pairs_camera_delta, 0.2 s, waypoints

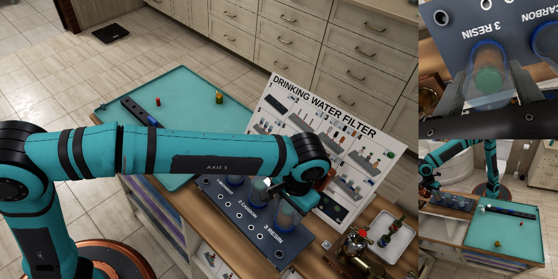R 205 187 813, 3 67 74, -60 -58 55, 55. Camera 844, -3 -67 -74

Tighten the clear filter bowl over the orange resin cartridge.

position x=-1 y=+1 z=+0 rotation rx=+1.0 ry=+25.1 rz=+27.8 grip=-10
